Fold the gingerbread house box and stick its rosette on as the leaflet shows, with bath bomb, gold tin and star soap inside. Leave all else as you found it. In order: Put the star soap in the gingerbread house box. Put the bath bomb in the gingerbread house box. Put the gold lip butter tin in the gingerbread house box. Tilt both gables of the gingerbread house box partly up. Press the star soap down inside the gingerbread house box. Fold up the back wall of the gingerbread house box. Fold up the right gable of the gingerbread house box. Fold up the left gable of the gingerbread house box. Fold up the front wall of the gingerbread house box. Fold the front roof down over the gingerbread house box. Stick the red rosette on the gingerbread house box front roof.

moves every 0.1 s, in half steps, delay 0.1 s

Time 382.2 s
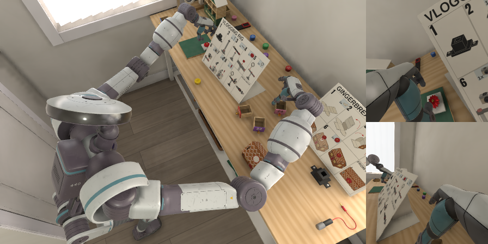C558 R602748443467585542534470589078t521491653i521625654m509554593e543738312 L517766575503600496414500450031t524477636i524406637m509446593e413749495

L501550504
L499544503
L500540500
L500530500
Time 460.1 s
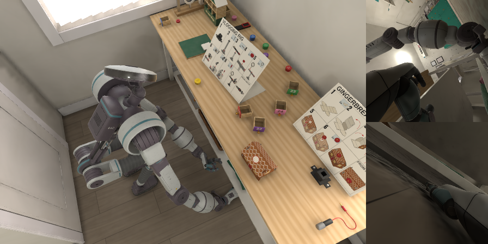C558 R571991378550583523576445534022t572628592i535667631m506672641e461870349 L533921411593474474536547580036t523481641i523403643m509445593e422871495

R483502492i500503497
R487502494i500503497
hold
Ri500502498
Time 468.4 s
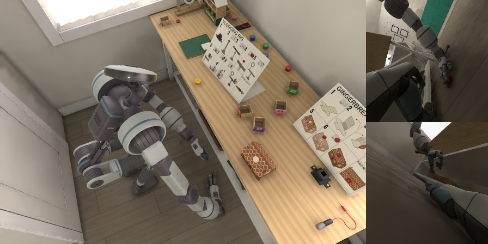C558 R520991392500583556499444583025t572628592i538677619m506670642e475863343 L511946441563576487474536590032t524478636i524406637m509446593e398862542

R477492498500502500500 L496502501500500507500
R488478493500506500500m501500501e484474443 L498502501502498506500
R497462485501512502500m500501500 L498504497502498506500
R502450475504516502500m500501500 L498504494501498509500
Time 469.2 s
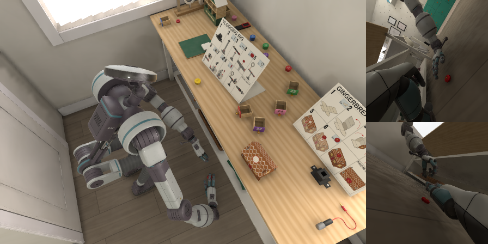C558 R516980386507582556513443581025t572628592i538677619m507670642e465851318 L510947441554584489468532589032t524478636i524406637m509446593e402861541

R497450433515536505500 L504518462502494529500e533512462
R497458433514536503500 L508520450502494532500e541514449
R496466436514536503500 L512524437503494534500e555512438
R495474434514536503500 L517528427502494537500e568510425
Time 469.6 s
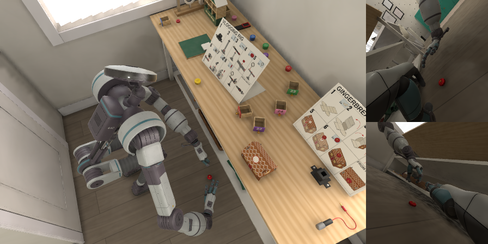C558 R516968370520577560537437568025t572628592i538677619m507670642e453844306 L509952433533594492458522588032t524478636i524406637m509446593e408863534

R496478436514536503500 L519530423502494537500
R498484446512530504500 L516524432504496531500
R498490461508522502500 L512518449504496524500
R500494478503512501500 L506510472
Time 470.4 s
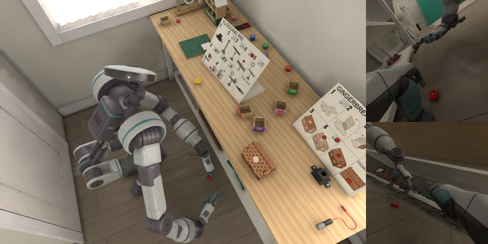C558 R516962355534572560557433548025t572628592i538677619m507670642e440841301 L512959414503600495450505586032t524478636i524406637m509446593e426864514

L502502499
L505514490501500502500
L509528480
L510534475503500501500
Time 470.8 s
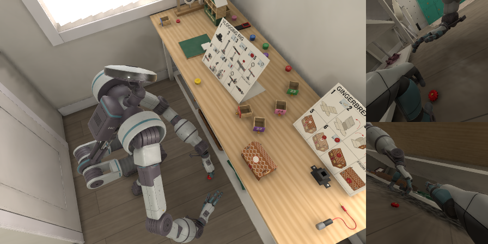C558 R516962355535572560557433548025t572628592i538677619m507670642e439841301 L513962413502600496449505586032t524478636i524406637m509446593e426864512

L510534479503500501500
L509532480
L507532488
L505530492502500499500
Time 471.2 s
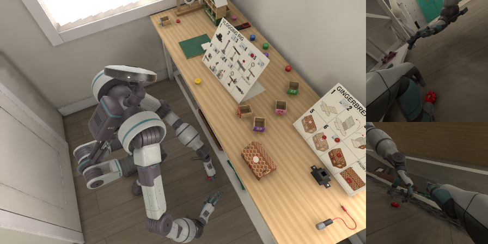C558 R516962355535572560557433548025t572628592i538677619m507670642e439841301 L514968409501600497450503586032t524478636i524406637m509446593e430865504

L503526498
L501522497
L500522500
L500518500
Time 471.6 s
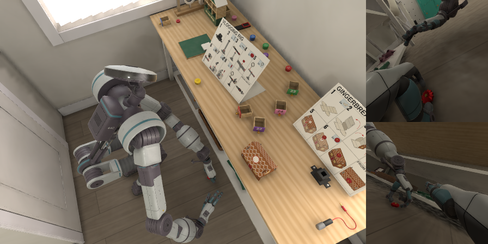C558 R516962355535572560557433548025t572628592i538677619m507670642e439841301 L515974408501600497450503586032t524478636i524406637m509446593e431865499

L500516500
L500514500
L499512498
hold
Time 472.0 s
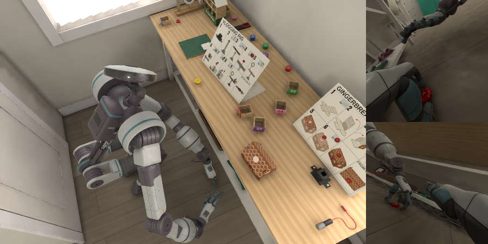C558 R516962355535572560557433548025t572628592i538677619m507670642e439841301 L515977408502600498450503586032t524478635i524406637m509446593e431866497

hold
L498502501t501497499i501502498
L498494501t501494498i501505498
L499492498
L499494498t500497499i500504500
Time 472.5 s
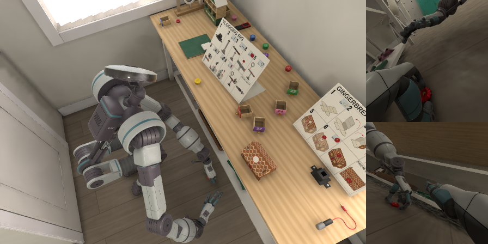C558 R516962355535572560557433548025t572628592i538677619m507670642e439841301 L515977408501600498450503586030t524477634i524407636m509446593e431866497

Lt500498500i501505500
Lt500496500i501505500
Li501505500
Lt500497500i500505500
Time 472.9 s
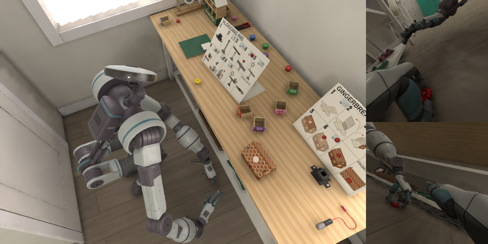C558 R516962355535572560557433548025t572628592i538677619m507670642e439841301 L515976408502600497450503586021t524471633i526414635m509446593e431866498

Lt500499499i500503499m500500499
Lt501495498i501506497m500500496
Lt501492497i502508496
Lm500500496
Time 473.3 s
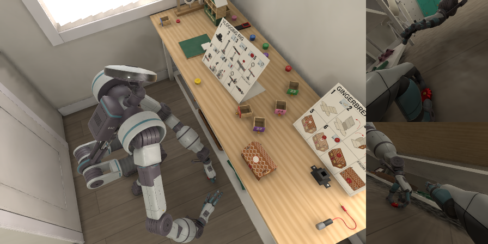C558 R516962355535572560557433548025t572628592i538677619m507670642e439841301 L515976408502600497450503586020t524471633i525416635m509446592e431866498

L500500500t500491497i501511496m500500496
Lt500492498i501509497m500500496
Lt500496499i501506498m500500496
Lt500495498i501507497m500500496
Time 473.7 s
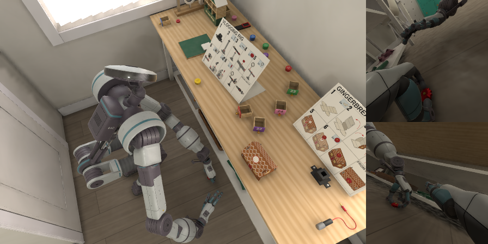C558 R516962355535572560557433548025t572628592i538677619m507670642e439841301 L515976408502600497450503586018t524469633i525416635m509446586e431866498

L500500500t500496499i501506498m500500496
L500494500t500497499m500500496
L500488500t500496499
L496486498m500499498e502498513
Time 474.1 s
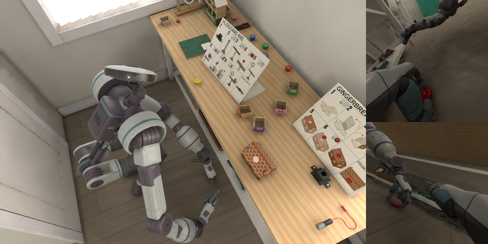C558 R516962355535572560557433548025t572628592i538677619m507670642e439841301 L515976408502600498450503586018t525469633i526416635m509446582e431866498

L490486495
L481488493m500499499
L476492492
L473494489
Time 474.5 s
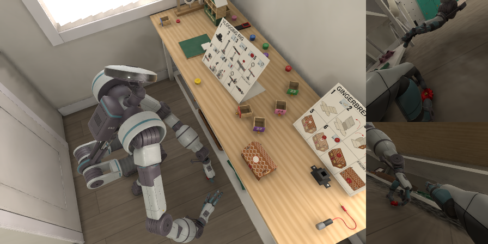C558 R516962355535572560557433548025t572628592i538677619m507670642e439841301 L513972407502600498450503586018t525469634i526417635m509445579e429866501

L470492486
L470492486
L472494490
L483496492
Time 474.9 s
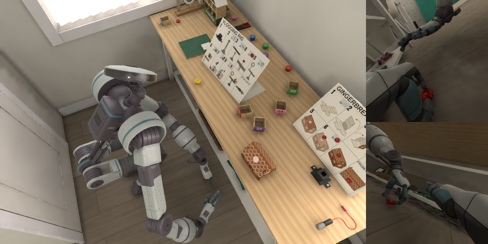C558 R516962355535572560557433548025t572628592i538677619m507670642e439841301 L507971405502600498450503586019t525469634i526417635m509444579e424868502

hold
hold
hold
L500506500
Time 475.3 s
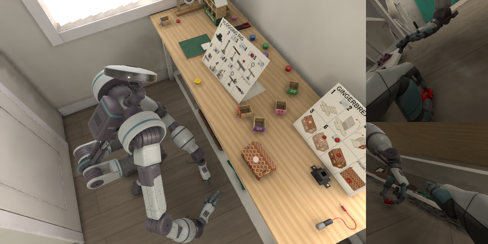C558 R516962355535572560557433548025t572628592i538677619m507670642e439841301 L505970404502600498450503586019t525469634i526417635m509444579e423869503

L500512500
L500516500
L500516500
L500516500
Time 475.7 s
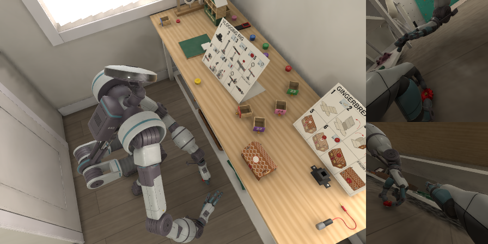C558 R516962355535572560557433548025t572628592i538677619m507670642e439841301 L505973404502600498450503586019t525469634i526417635m509444579e423869502

L499514498
L500510500
hold
Lt500495498i501507498
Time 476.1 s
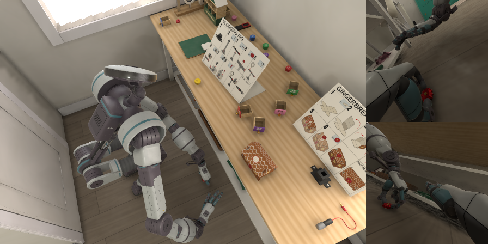C558 R516962355535572560557433548025t572628592i538677619m507670642e439841301 L505975404502600498450503586018t524469633i526416635m509444579e423869500

Lt500494498
Lt500495498i501506498
Lt500498499i500502499
Lt500501500i500500499
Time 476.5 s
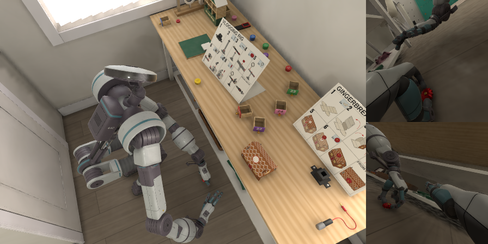C558 R516962355535572560557433548025t572628592i538677619m507670642e439841301 L505975404502600498450503586018t524469633i526416636m509444579e424869500

Li500499500
Lt500502500i500499500
Lt500502500i500498500
Lt500504500i499496500
Lt500506501i499492500m500501504
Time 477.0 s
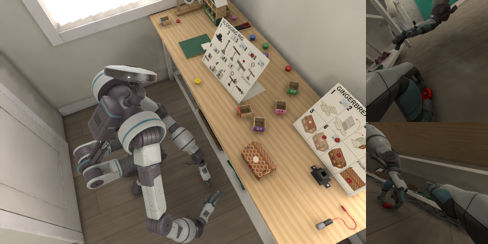C558 R516962355535572560557433548025t572628592i538677619m507670642e439841301 L505975404502600498450503586021t524470633i526415635m509444579e423869500

Lt500506502i499493501m500500507
Lm500500507
Lm500500508
Lm500500506
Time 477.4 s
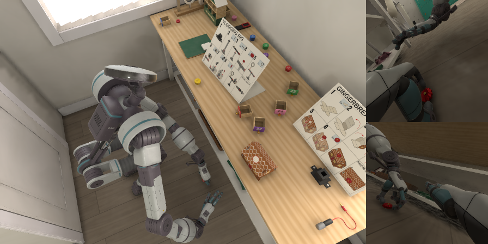C558 R516962355535572560557433548025t572628592i538677619m507670642e439841301 L505975404502600498450503586031t524477635i524407636m509445585e423869500

Lm500501506
L500502500497500499500
L498504501496500498500
hold
